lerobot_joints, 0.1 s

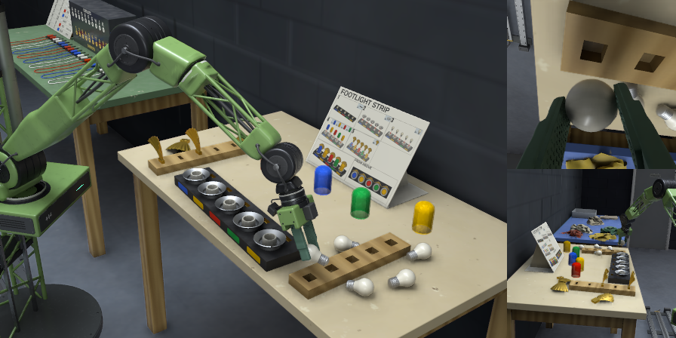R joints 14 46 81 -15 30 -168, 1044 -278 95, 36 -22 -90, 27 95 -12, 42. Torso joints 547. Base. Camera 1202 -1546 959, -21 87 -44, 97 23 0
{"j1.pos": 14.1, "j2.pos": 45.9, "j3.pos": 81.0, "j4.pos": -15.0, "j5.pos": 29.6, "j6.pos": -168.0, "grip.pos": 41, "t1.pos": 546.7, "forward.pos": 0.0, "left.pos": 0.0, "turn_left.pos": 0.0}

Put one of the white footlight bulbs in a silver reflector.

{"j1.pos": 11.7, "j2.pos": 43.0, "j3.pos": 85.1, "j4.pos": -14.0, "j5.pos": 36.6, "j6.pos": -169.3, "grip.pos": 40, "t1.pos": 546.6, "forward.pos": 0.1, "left.pos": -0.2, "turn_left.pos": 0.0}
